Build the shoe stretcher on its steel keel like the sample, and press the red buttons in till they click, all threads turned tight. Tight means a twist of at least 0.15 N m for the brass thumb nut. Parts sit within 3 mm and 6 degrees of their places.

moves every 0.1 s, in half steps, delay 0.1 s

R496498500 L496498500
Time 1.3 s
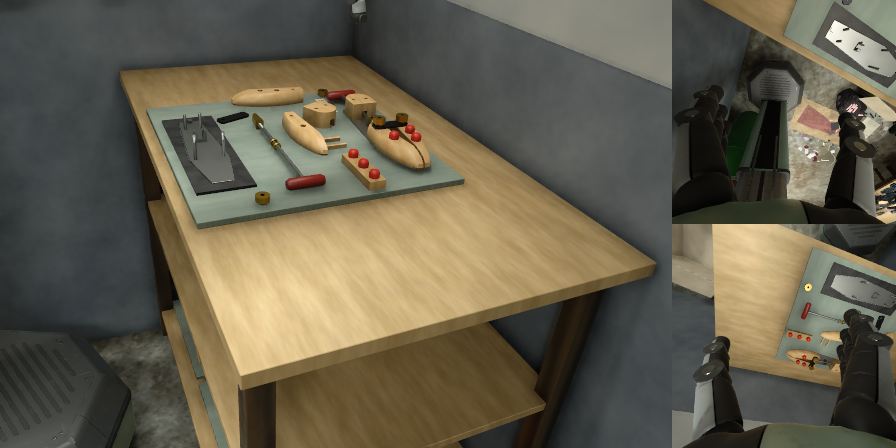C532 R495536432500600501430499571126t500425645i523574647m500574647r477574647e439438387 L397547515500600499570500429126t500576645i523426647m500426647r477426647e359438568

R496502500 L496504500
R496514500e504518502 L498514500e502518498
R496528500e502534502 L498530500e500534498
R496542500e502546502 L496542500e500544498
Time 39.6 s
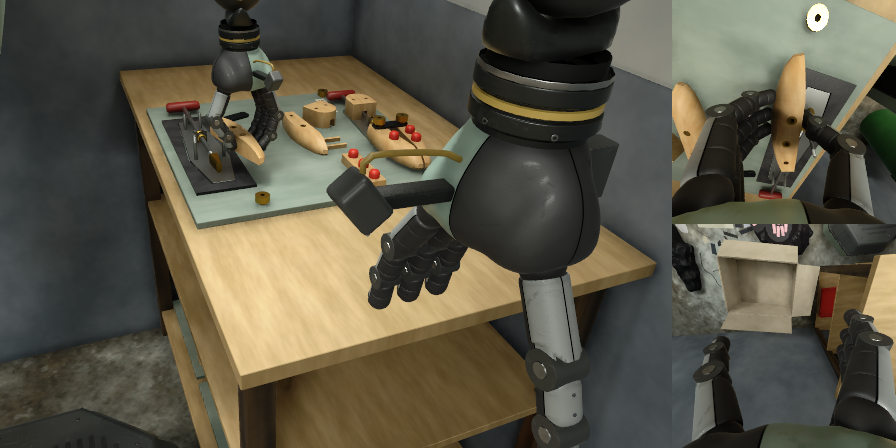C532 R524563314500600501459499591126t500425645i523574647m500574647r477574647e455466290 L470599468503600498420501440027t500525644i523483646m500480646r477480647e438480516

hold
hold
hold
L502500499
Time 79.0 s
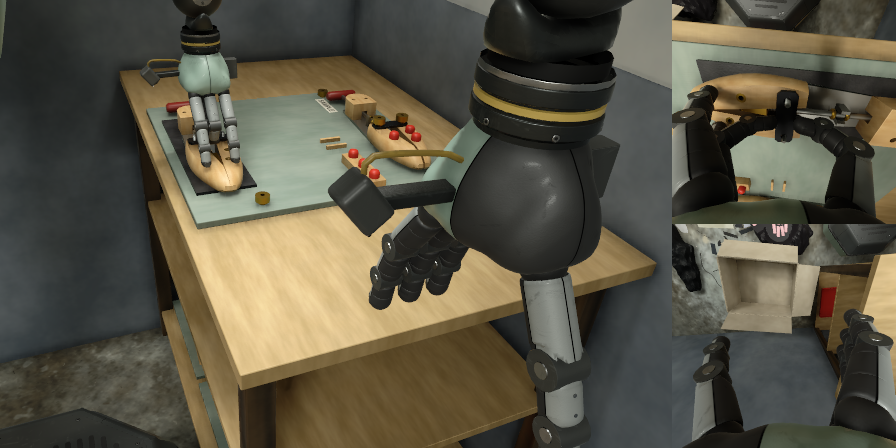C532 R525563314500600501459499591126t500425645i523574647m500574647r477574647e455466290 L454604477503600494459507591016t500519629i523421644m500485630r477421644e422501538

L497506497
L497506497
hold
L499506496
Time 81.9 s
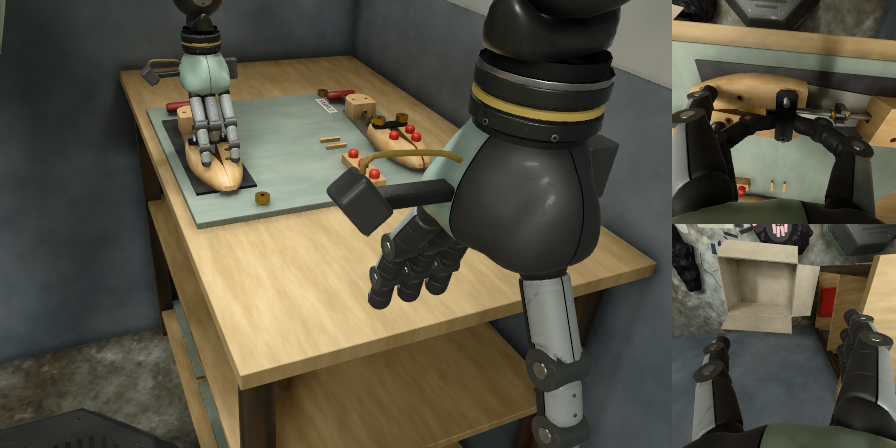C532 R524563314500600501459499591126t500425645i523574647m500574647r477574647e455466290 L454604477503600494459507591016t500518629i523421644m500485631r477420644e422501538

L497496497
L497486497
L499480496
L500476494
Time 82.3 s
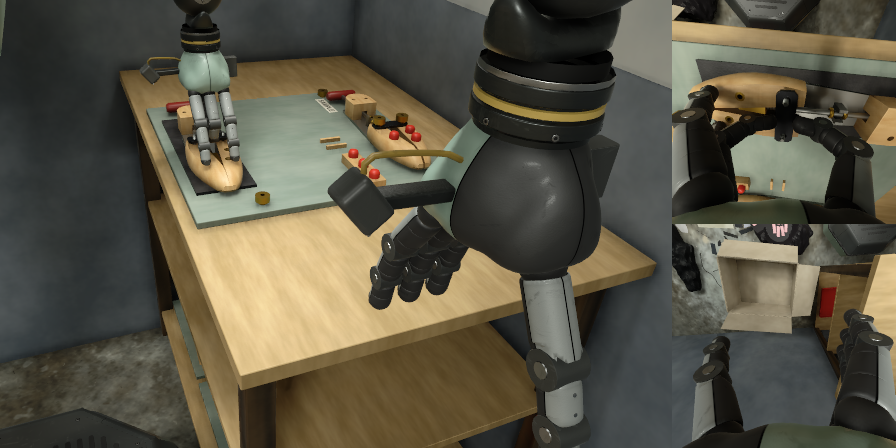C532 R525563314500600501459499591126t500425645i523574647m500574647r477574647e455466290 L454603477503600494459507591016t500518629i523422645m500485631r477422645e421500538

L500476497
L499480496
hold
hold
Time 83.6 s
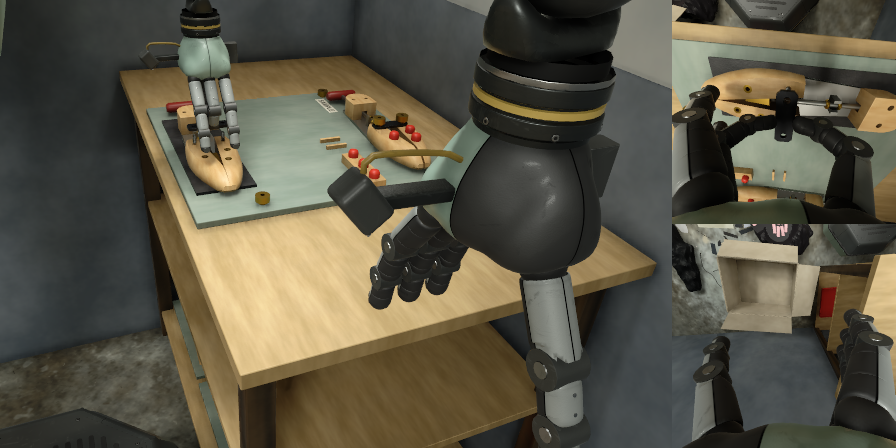C532 R525563314500600501459499591126t500425645i523574647m500574647r477574647e455466290 L454597477503600494459506591016t500518629i523422645m500485631r477422645e421497538

L498510494
L499508496
L499506496
L499504496
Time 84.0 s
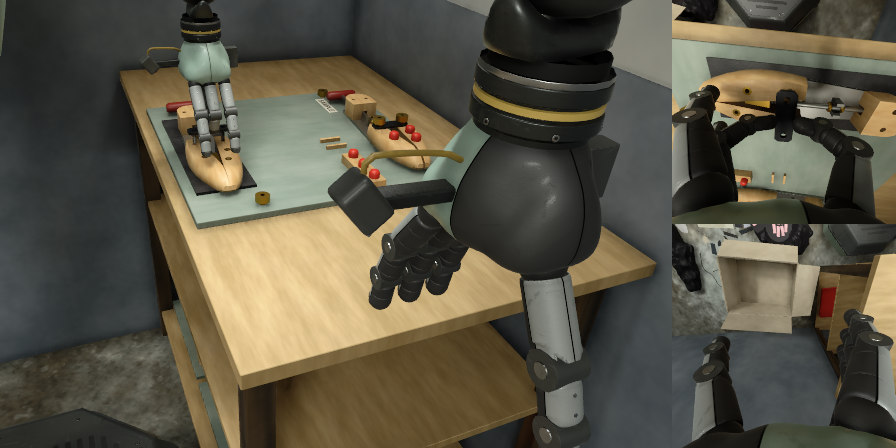C532 R525563314500600501459499591126t500425645i523574647m500574647r477574647e455466290 L454599477503600494458506591016t500518629i523422645m500485631r477422645e422498537

L499506496
L499510496
hold
hold
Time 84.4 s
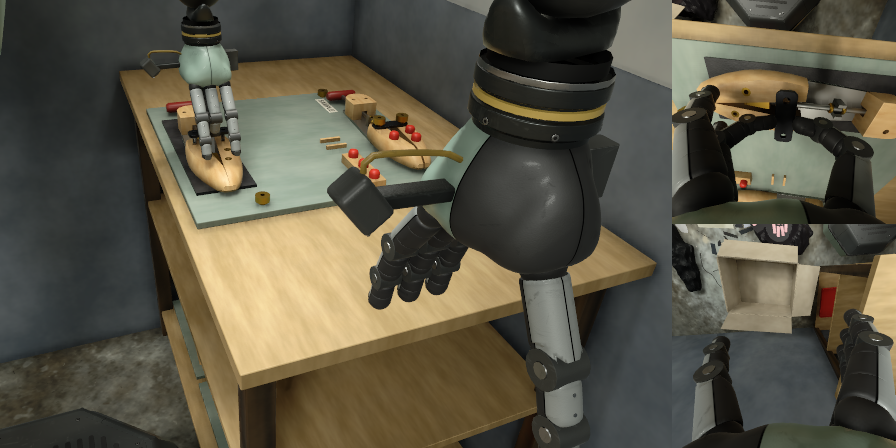C532 R524563314500600501459499591126t500425645i523574647m500574647r477574647e455466290 L454600477503600494458506591016t500518629i523422645m500485631r477422645e422499537

hold
L497502497
L499500498
L497500497
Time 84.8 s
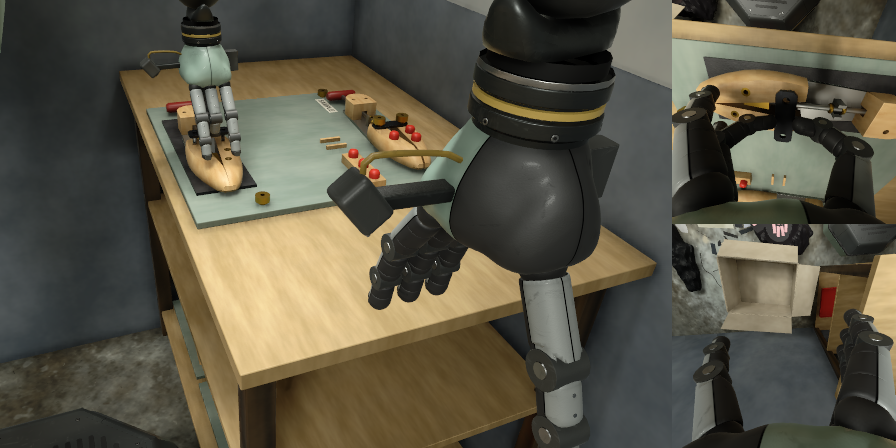C532 R524563314500600501459499591126t500425645i523574647m500574647r477574647e455466290 L454600477503600494458506591016t500518629i523422645m500485631r477422645e422499537

L495500497
L493500495
L495500494
hold
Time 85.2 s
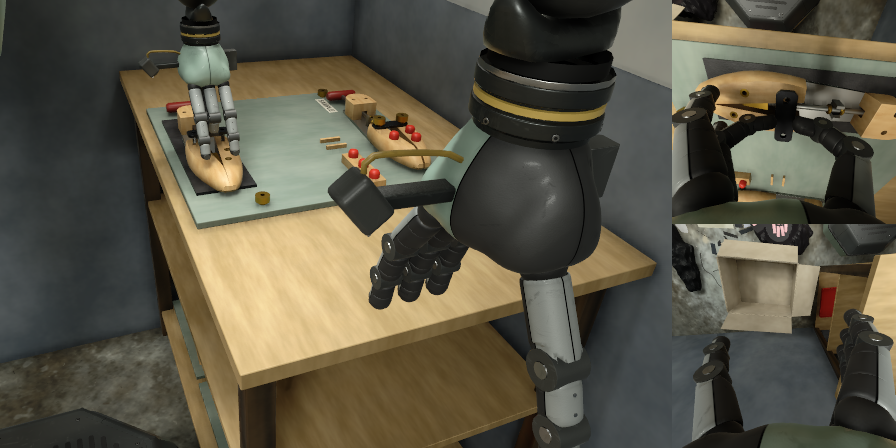C532 R525563314500600501459499591126t500425645i523574647m500574647r477574647e455466290 L454600477503600494458506591016t500518629i523422645m500485631r477422645e421499538

L499502496
L499504496
L499506496e492500506
Le494502502
hold
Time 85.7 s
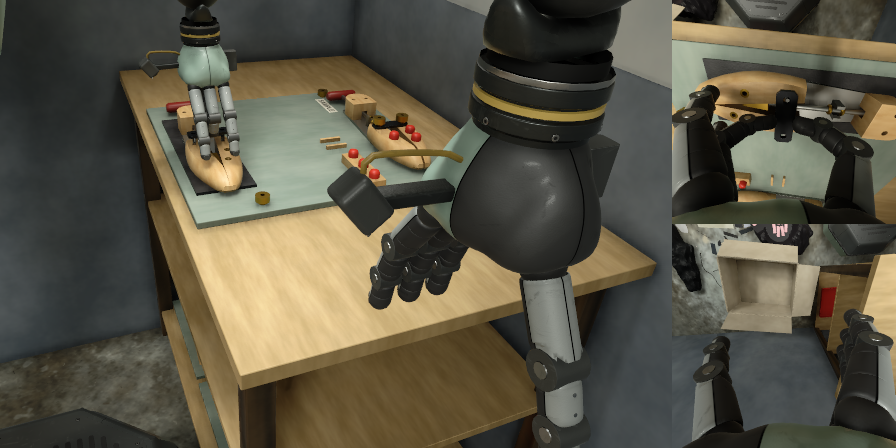C532 R525563314500600501459499591126t500425645i523574647m500574647r477574647e455466290 L454601477503600494458506591016t500518629i523422645m500485631r477422645e422498538

hold
hold
L499508496
L499516496500500503500
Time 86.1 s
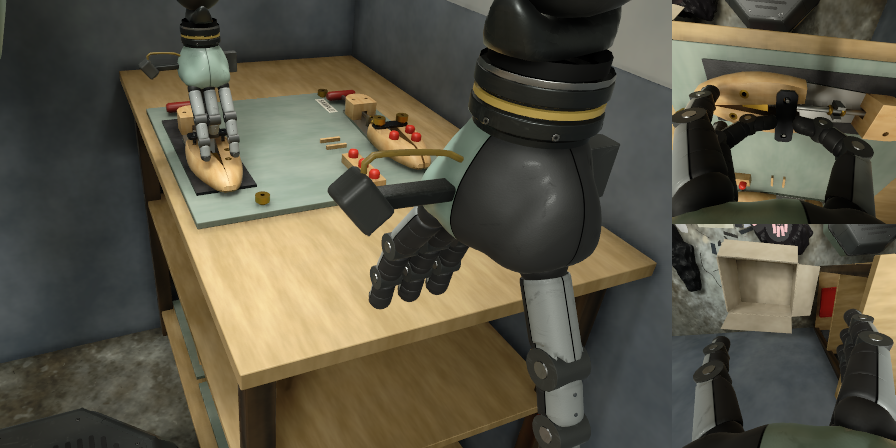C532 R525563314500600501459499591126t500425645i523574647m500574647r477574647e454466290 L454601477503600494458506591016t500518629i523422645m500485631r477422645e422498537

L499518496
L499512496
L499506496
hold
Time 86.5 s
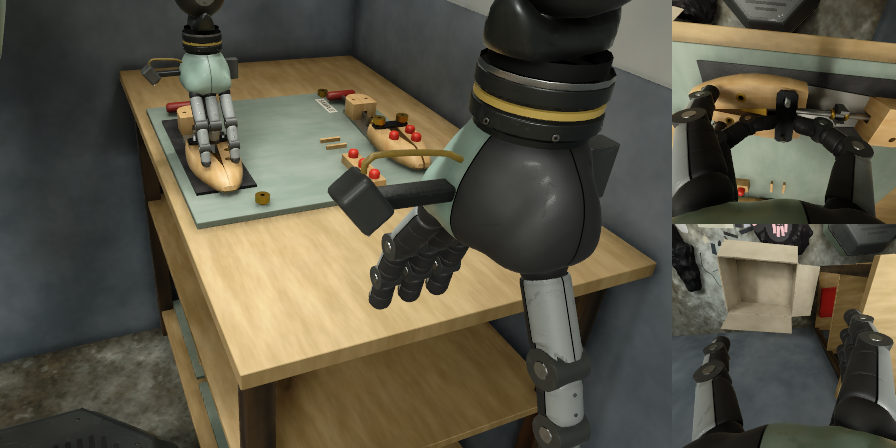C532 R525563314500600501459499591126t500425645i523574647m500574647r477574647e454466290 L454604477502600494458506591016t500518629i523422645m500485631r477421644e422500537

hold
hold
L502502499
L503500500
L502500499
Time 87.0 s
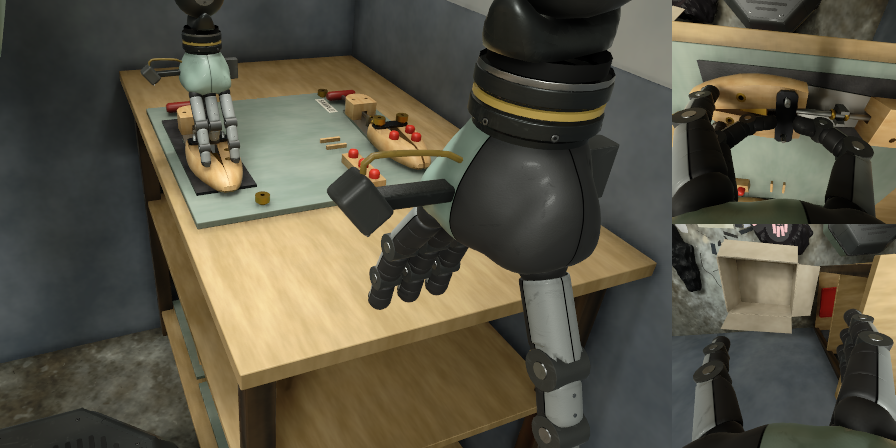C532 R524563314500600501459499591126t500425645i523574647m500574647r477574647e455466290 L454604477502600493458507591016t500518629i523422645m500485631r477421644e422500537

L496500495
hold
L495500494
L496500495
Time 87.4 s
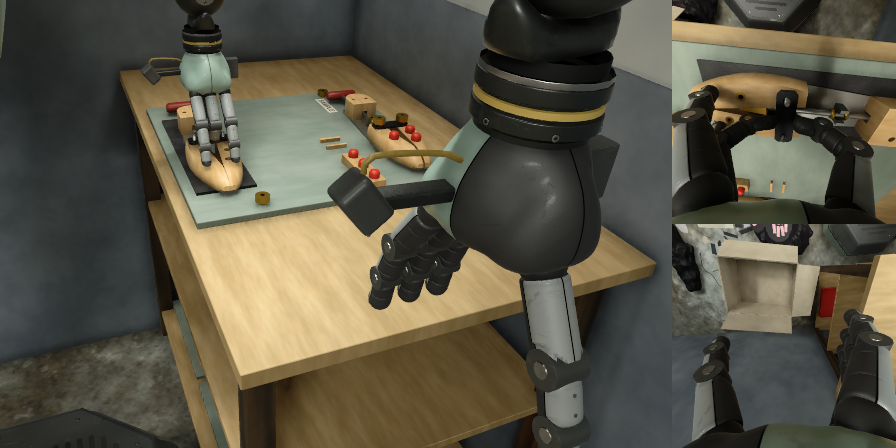C532 R525563314500600501459499591126t500425645i523574647m500574647r477574647e454466290 L454603477502600494458506591016t500518629i523422645m500485631r477421644e422500537

L500502497
L500504497
L500506497
hold
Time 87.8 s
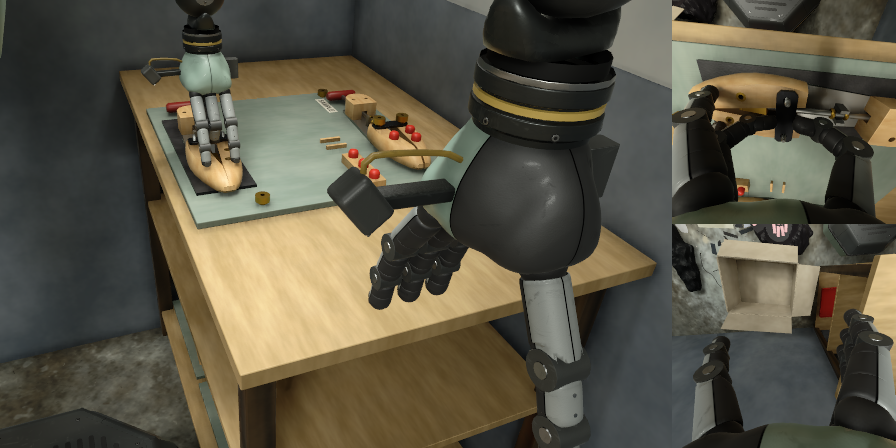C532 R524563314500600501459499591126t500425645i523574647m500574647r477574647e454466290 L454604477502600494458506591016t500518629i523422645m500485631r477421644e422500537

hold
L499502496
L500500494
L500500497
L499500498
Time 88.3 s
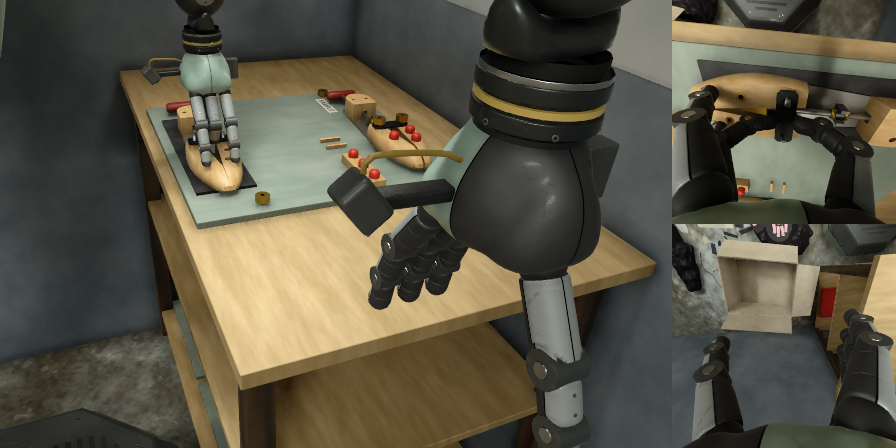C532 R525563314500600501459499591126t500425645i523574647m500574647r477574647e455466290 L454604477502600494458507591016t500519629i523422645m500485631r477421644e422500537

L496500501
hold
L496502498
L495502497
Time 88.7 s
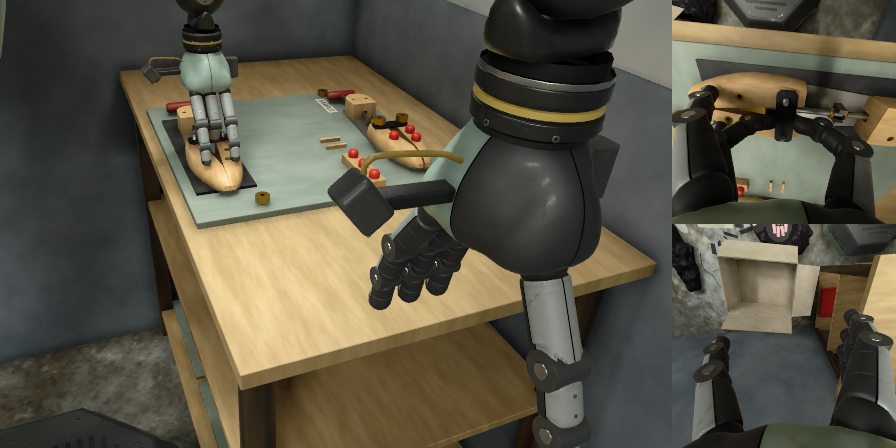C532 R525563314500600501459499591126t500425645i523574647m500574647r477574647e454466290 L454603477502600494458506591016t500518629i523422645m500485631r477421644e422500538

L496502493
hold
L500502494
L500502497
